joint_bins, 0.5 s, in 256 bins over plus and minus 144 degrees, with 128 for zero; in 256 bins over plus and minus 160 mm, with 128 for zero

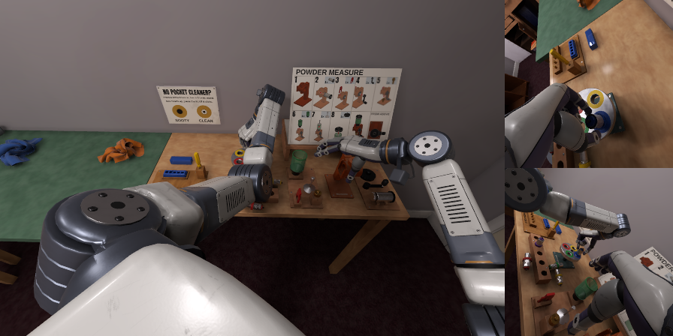R joints 58 1 -46 68 82 -69 -47, 577 149 1056, 0 34 -94, -1 94 34, 96, tips 15 -12 123, 21 106 124, 4 106 125, -13 107 122, -28 104 102. L joints 53 7 30 57 -47 -115 104, 578 476 946, 16 -11 -98, 80 -57 20, 18, tips 15 -23 124, 15 -71 126, 6 -43 73, -10 -40 66, -22 -39 59. Torso joints 773. Base. Head 42 47. Camera 109 53 1485, 51 46 -73, 67 -74 0

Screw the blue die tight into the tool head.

128 128 128 128 128 128 128 255 128 128 128 128 128 128 128 128 128 128 128 128 128 128 128 128 128 128 129 128 128 126 29 128 123 128 128 133 127 128 128 128 128 128 128 128 128 128 128 128 128 128 128 128
